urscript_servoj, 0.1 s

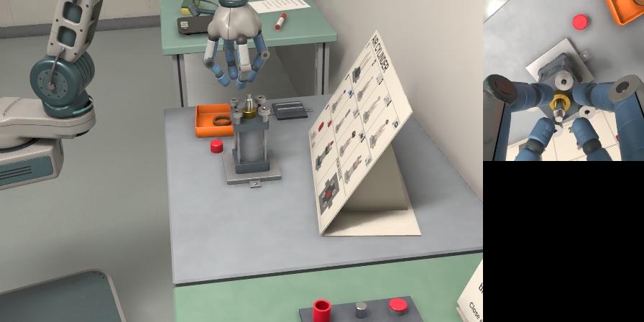R joints 30 1 15 78 -5 87 -22, 543 -279 219, 1 0 -100, 100 -8 1, 34, tips 0 -26 157, 27 0 158, 0 26 157, -27 0 157. Torso joints 524. Base. Camera 98 -1490 767, 30 81 -51, 93 -37 -4
servoj([0.5239, 0.0195, 0.2636, 1.3587, -0.0852, 1.5146, -0.3758])
rq_move(201)
set_thumb([0.000, -0.026, 0.157])
set_index([0.027, 0.000, 0.158])
set_middle([0.000, 0.026, 0.157])
set_ring([-0.027, 0.000, 0.157])
set_torso([0.524])
set_base([0.000, 0.000, 0.0000])

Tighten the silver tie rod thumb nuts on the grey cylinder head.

servoj([0.5241, -0.0200, 0.2239, 1.4460, 0.0234, 1.4722, -0.5158])
rq_move(202)
set_index([0.026, 0.000, 0.157])
set_middle([0.000, 0.027, 0.157])
set_base([0.000, 0.000, -0.0001])
